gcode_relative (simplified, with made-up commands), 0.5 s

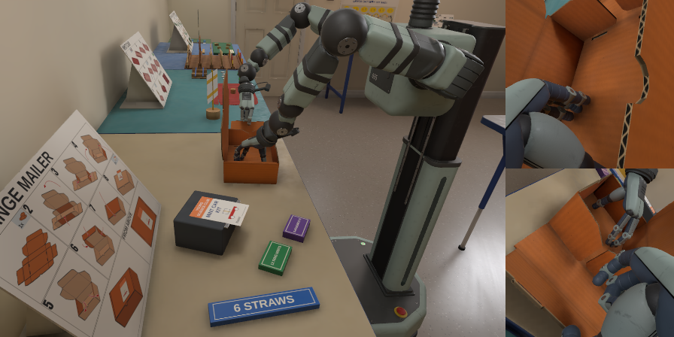R 492 -219 846, 0 11 -99, 9 99 11, 31, tips 13 9 91, 13 68 92, 5 36 62, -8 34 55. L 500 24 812, 4 -1 -100, -70 72 -3, 81, tips 12 12 103, 18 -89 104, 3 -91 105, -11 -90 102. Base. Camera 608 930 1318, -10 -86 -50, -99 9 4

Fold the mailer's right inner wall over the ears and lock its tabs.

T1 G91 G1 X0.7 Y6.0 Z6.5 A0.0 B0.0 C0.0 S25.1
T2 G91 G1 X-0.3 Y0.3 Z0.2 A0.0 B0.0 C0.0 S73.9
T2 M100 (thumb) 0.9 -1.0 0.0
T2 M100 (middle) 0.0 1.8 0.5
